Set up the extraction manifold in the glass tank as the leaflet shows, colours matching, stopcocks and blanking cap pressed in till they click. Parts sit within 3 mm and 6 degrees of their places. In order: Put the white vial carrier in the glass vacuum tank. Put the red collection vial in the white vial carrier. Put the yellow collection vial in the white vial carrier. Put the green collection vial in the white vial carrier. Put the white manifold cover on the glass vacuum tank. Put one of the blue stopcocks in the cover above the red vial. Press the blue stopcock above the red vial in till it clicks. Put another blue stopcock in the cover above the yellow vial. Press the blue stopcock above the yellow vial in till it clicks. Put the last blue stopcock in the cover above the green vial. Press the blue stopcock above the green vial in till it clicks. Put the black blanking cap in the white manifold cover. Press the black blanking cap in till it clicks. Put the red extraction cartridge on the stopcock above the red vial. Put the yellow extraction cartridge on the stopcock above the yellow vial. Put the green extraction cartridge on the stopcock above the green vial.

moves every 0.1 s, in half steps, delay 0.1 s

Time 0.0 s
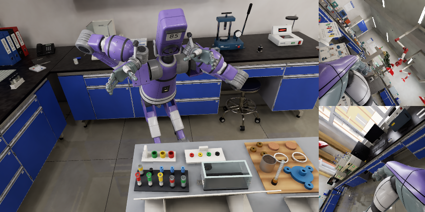C536 R456601435517513402404523487096t515488623i521606624m504606625r487607622e407580510 L537590454453493412412504547096t515512623i521394624m504394625r487393622e596637495

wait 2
Ri501500500r500489501
Ri502500500m501500500r500458494
Rm502500500r502436467
Rm502500500r503448447
Ri501500500r502476456
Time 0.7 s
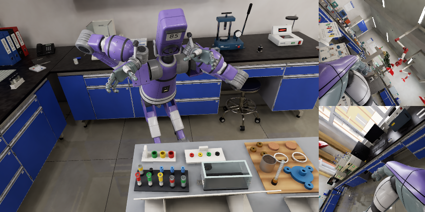C536 R456601435517513402404523487096t515488623i523605624m505606625r488564615e407580510 L537590454453493412412504547096t515512623i521394624m504394625r487393622e596637495

Rr501496478
Rr500499493
Rr500500495
R500496500 L500496500e490508494
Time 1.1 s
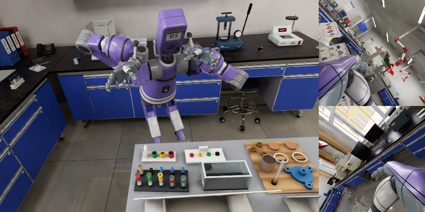C536 R456601435517513402404523487096t515488623i524605624m506606625r490539570e407580510 L537590454453493412412504547096t515512623i521394624m504394625r487393622e596637495

R500484502e502484506 L498484502e468522483
R498472502e502468510 L498470502498500500500e452524479
R498460502498500500500e502456512 L498460502e448514483
R500450502e502452512 L500450502e446500485
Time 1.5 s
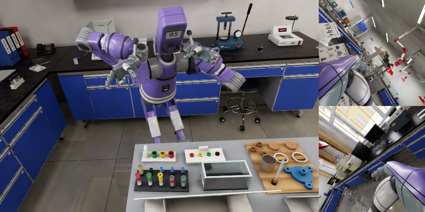C536 R456597435517512402404523487096t515488623i524605624m506606625r490540566e407576511 L536586454453493412412504547096t515512623i521394624m504394625r487393622e590641492

R500442502e502450516 L500442502e444490487
R500448502e502450514 L500448502e454486495
R498458502500500498500e502452510 L500458502498500500500e466486503
R498458502e502450508 L500456502e468482507
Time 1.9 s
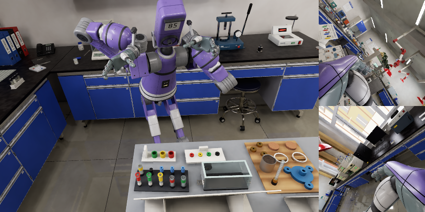C536 R456586436517512402404523486096t515488623i524605624m506606625r490540566e408566514 L536575455453492412412505547096t515512623i521394624m504394625r487393622e579639490

R500458502e504448508 L498458502e468480509
R500456502e506446508 L498458502e468480511
R500454502498500500500e506446510 L500456502e466480513
R500458502e506446510 L500458502e466480517
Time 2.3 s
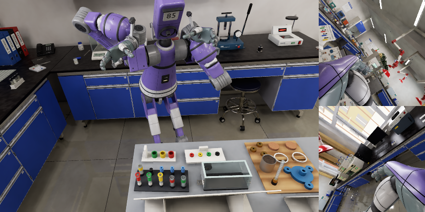C536 R456576436517511402404524486096t515488623i524605624m506606625r490540566e408554516 L536565455453492412412505547096t515512623i521394624m504394625r487393622e572634491

R500462502e506446510 L500460500e466482521
R500460500e508444510 L500460500e463484525
R500462498e510444508 L500464498e453488527
R500470496502500502500e512444506 L502470496e449494533
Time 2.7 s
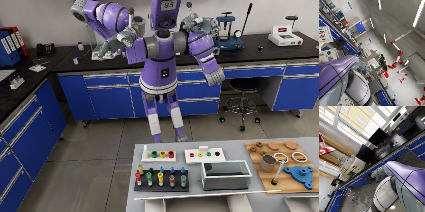C536 R456567437517510402404524486096t515488623i524605624m506606625r490540566e410542518 L536555455453492412412505547096t515512623i521394624m504394625r487393622e564630495

R502484494504500502500e516448500 L502484492502498500500e451504541
R504498492e512470496 L504500490e449514529
R502508494e506492494 L504508492502500502500e464516513
R500506496502500500500
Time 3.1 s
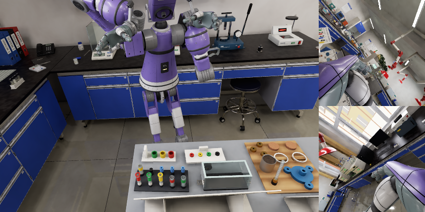C536 R456562436516511402404523487096t515488623i524605624m506606625r490540566e413532519 L537551454453492412412505547096t515512623i521394624m504394625r487393622e553630503

hold
L498496504
R500498502
B502502499
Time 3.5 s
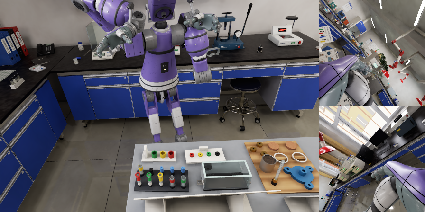C536 R456563435516513402404524487096t515488623i524605624m506606625r490540566e413532518 L537552453453493412412504547096t515512623i521394624m504394625r487393622e551631503

B508508495
B516515491
B524521487
B529526484
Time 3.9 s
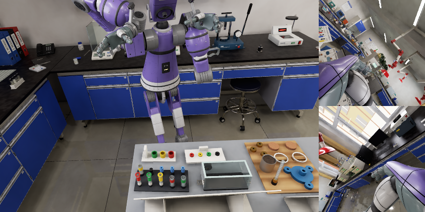C536 R457563434515512402404524488096t515488623i524605624m506606625r490540566e417532517 L538552451452493413412504548096t515512623i521394624m504394625r487393622e554631500

B533529481
B537532479
B538533479
B536532480
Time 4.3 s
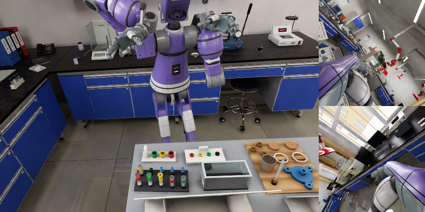C536 R468563427510512401403524493096t515488623i524605624m506606625r490540566e431532512 L549552440447493415415504553096t515512623i521394624m504394625r487393622e567631488

B534531481
R496498502500500500500 B531527482
R498498502 B525522485
B518516489
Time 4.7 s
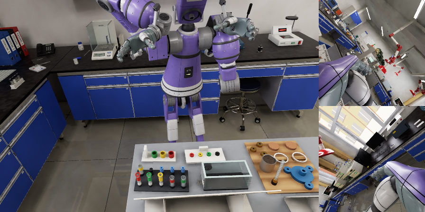C536 R478563418504513401403523499096t515488623i524605624m506606625r490540566e446532506 L560552426442493419418504558096t515512623i521394624m504394625r487393622e580631474

B511510494
hold
hold
hold
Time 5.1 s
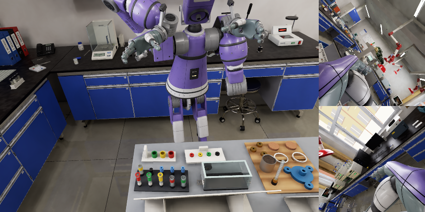C536 R482563415502513401403523501096t515488623i524605624m506606625r490540566e451532504 L564552421440493420420504560096t515512623i521394624m504394625r487393622e585631468

hold
hold
hold
hold
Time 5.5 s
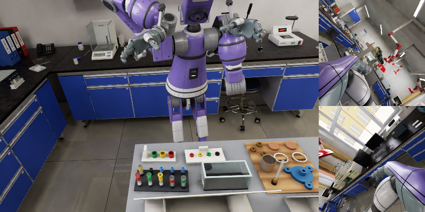C536 R481563415502513401403523501096t515488623i524605624m506606625r490540566e451532504 L563552422440493420420504559096t515512623i521394624m504394625r487393622e585631468

hold
R498520504t500503501i500494501m500497500e488512484
R498536504t500509501i500488501m500491500e479524472
R498526502t500512501i500486501m500488500e486518480
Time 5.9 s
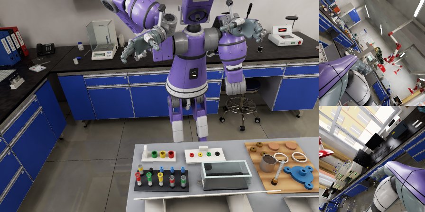C536 R481565416502513401403523501096t515488623i524604625m506606625r490540566e450533503 L563552422440492420420504559096t515512623i521394624m504394625r487393622e585631468

Rt500511500i500488500m500488500
Rt500511500i500489500m500488500
R500500502t500513500i500489500m500488500
Rt500514500i500489500m500488500
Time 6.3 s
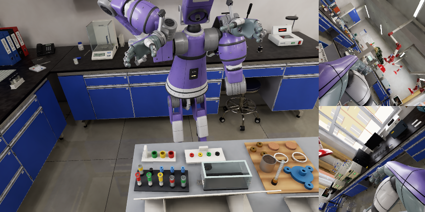C536 R480568416502512401403523501072t515502624i524587626m506591625r490540566e448535500 L563552422440492420420504559096t515512623i521394624m504394625r487393622e585631468

Rt500512500i500488500m500488500
Rt500511500i500488500m500488500
R500504500502500498500t500509500i500492500m500488500 L500500500
R500512500506500496500t500509500i500494500m500495500
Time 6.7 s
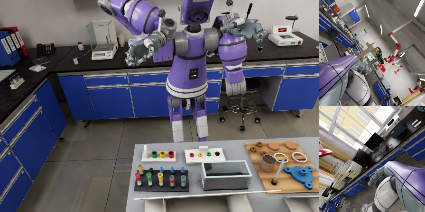C536 R480568416502513401403523501042t515517624i524573626m506576625r490540566e448535500 L563552422440493420420504559096t515512623i521394624m504394625r487393622e585631468

R498524498510498492500t500503500m500495500
R498538498516498488500t500503500m500497500e488508498
R500552500522496482500t500501500i500498500m500499500e488510498
R504562504527496475500t500507499i500496499m500497499r500500499e482516498
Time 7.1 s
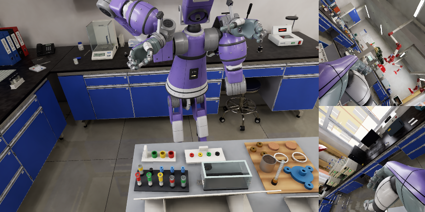C536 R480574416504520402404529502028t515524624i524567626m506568625r490540566e446537500 L563552422440493420420504559096t515512623i521394624m504394625r487393622e585631468

R510572508531494469500t500501500i500499500m500499500r501500500e478522496
R518582512535492461500t500505499i500498499m500496499r500500499e474526497
R528586517539492455500t500499500i500502500m501500500r500500501e472530497
R539586525541490449500e470534497
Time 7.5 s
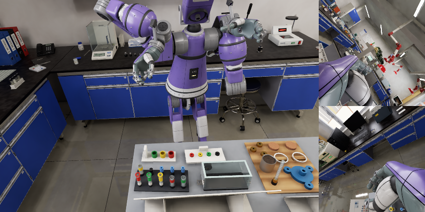C536 R483590418515539409413550507022t515528624i524564625m506566625r490540566e442541499 L563552422440492420420504559096t515512623i521394624m504394625r487393622e585631469

R551578531541490443500m500501501e466540497
R567568537539490433500e464546497
R577556538538492427500r500500499e466550495
R585532536536496419500e468552497
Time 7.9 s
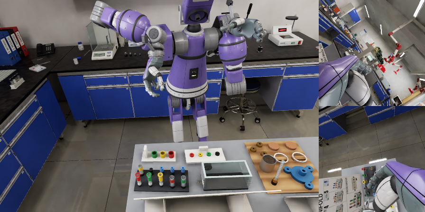C536 R495608425541552425441578522024t515527624i524566625m506566626r490540567e435549498 L563552422440493420420504559096t515512623i521394624m504394625r487393622e585631468

R591508532536500411500e464558499
R589484522532506407500e464566497
R578460506530512403500e466570497
R560444489528520403500e470572499
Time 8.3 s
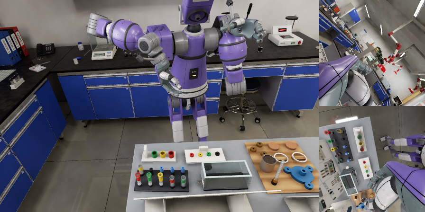C536 R515610432569533436497590544024t515527624i524566625m506566626r490540566e428561497 L563552422440493420420504559096t515512623i521394624m504394625r487393622e585631468

R535434467528530403500e470578501
R507432448530540405500e474584501
R478442432532548409500e480582502
R452466419538554415500e484584502
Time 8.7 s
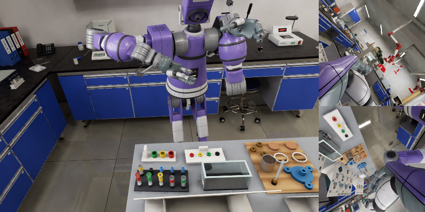C536 R523595425564499423564556553024t515527624i524566625m506566626r490540566e422576497 L563552422440492420420504559096t515512623i521394624m504394625r487393622e585631468

R432494413542558425500e488584502
R418528414551560433500e492584504
R410566424559560439500e496582506
R411604440567560449500e500582508
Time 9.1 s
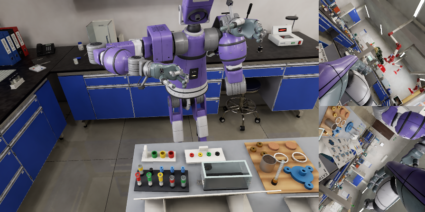C536 R509593406525501403597495525024t515527624i524566625m506566626r490540566e420592498 L563552422440493420420504559096t515512623i521394624m504394625r487393622e585631468

R425626464569552458500e504576508
R442650489575544466500e510578508
R454656513574536480500e512576512
R457644531562524505500e512566516
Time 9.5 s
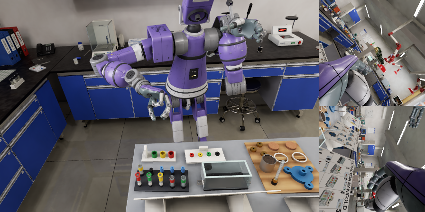C536 R491622398494549413589463473024t515527624i524566625m506566626r490540566e420609499 L563552422440492420420504559096t515512623i521394624m504394625r487393622e585631468

R451624541549510525500e510554520
R453592545537496533500e508540522
R459578547531488531500e508534522
R467566549529484527500e506528522
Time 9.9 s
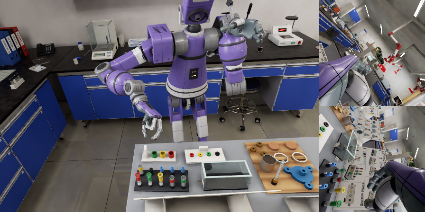C536 R480650407478576438589489455024t515527624i524566625m506566626r490540566e423622504 L563552422440493420420504559096t515512623i521394624m504394625r487393622e585631468

R471562553529480523500e506526522
R477548551524478519500e506522520
R481544550522478516500e506520520
R485536546520480512500e506516518
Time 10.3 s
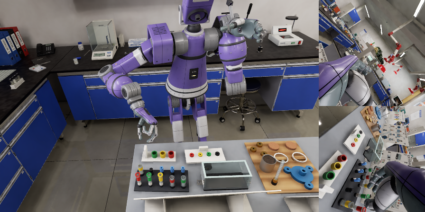C536 R474664419473583451594513470024t515527624i524566625m506566626r490540566e424628509 L563552422440493420420504559096t515512623i521394624m504394625r487393622e585631468

R489530542516480510500e506514516
R491522534514482506500e504510512
R493520528512486504500e502508510
R496512520508490504500e502506506
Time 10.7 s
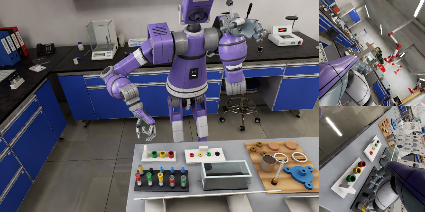C536 R471671429474587457597522487024t515527624i524566625m506566626r490540566e426631513 L563552422440493420420504559096t515512623i521394624m504394625r487393622e585631469

R498508514506494502500
hold
hold
R500500500500500500500
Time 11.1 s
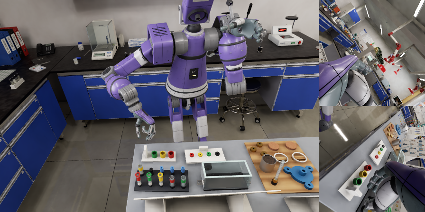C536 R471673432475588460597524492024t515527624i524566625m506566626r490540566e426632514 L563552422440492420420504559096t515512623i521394624m504394625r487393622e585631468

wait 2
R502518496
R504538490
R506550488
R506554490
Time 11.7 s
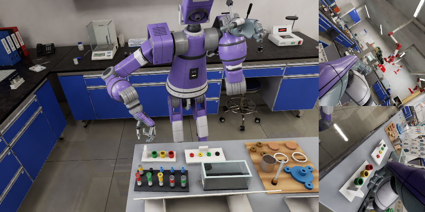C536 R471677431475588460597524492024t515527624i524566625m506566626r490540566e427633514 L563552422440493420420504559096t515512623i521394624m504394625r487393622e585631468

R502550496
R500538500t500502500i500498500m500496499
R500524502t500504500i500496500m500494499
R502512500
